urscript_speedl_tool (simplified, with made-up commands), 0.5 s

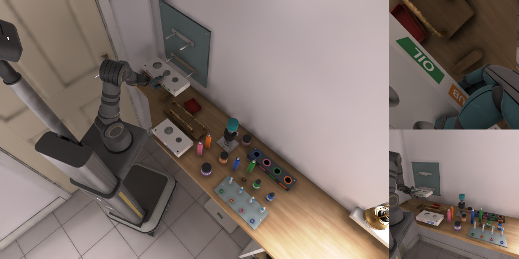R -182 1042 972, 71 11 69, -8 99 -8, 30, tips 12 18 104, 17 61 105, 3 61 105. Base. Camera 1223, 1 86 52, 100 -1 0

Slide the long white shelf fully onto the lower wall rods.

speedl(in_tool([0.002, 0.000, 0.035, -0.05, -0.02, 0.01]), a=5)
rq_move(205)
set_thumb([0.000, 0.000, 0.000])
set_index([0.000, 0.000, 0.000])
set_middle([0.000, 0.000, 0.000])
set_base([0.000, 0.000, 0.000])
